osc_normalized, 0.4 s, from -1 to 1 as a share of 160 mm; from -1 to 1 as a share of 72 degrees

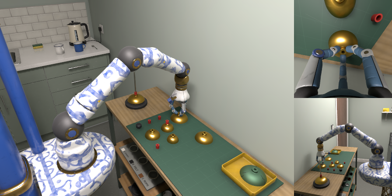R 630 2 47, 0 0 -100, 33 94 0, 17, tips 0 -16 147, 14 8 146, -15 9 146. Base. Camera -52 -680 706, 49 71 -51, 81 -58 -3

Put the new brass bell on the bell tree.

[-0.034, 0.103, 0.428, 0.000, 0.000, 0.028, 0.97, 0.000, 0.000, 0.000, -0.009, -0.012, -0.004, 0.008, -0.008, -0.007, 0.000, 0.000, 0.000]
